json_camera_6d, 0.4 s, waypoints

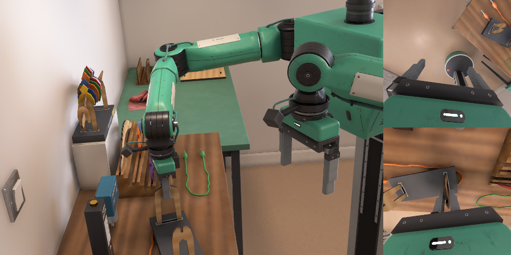R -71 181 1338, 7 90 43, -27 -40 88, 14. L 215 84 903, 7 90 44, -46 -36 81, 110. Camera 852, -7 -90 -43
{"right": {"position": [-0.071, 0.181, 1.338], "rotation": [-0.961, 0.178, -0.209, -0.265, -0.399, 0.878], "gripper": 0.014}, "left": {"position": [0.215, 0.084, 0.903], "rotation": [-0.883, 0.258, -0.393, -0.465, -0.359, 0.809], "gripper": 0.110}}

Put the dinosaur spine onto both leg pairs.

{"right": {"position": [-0.078, 0.129, 1.318], "rotation": [-0.963, 0.176, -0.203, -0.258, -0.398, 0.880], "gripper": 0.050}, "left": {"position": [0.215, 0.084, 0.903], "rotation": [-0.883, 0.258, -0.393, -0.465, -0.359, 0.809], "gripper": 0.110}}
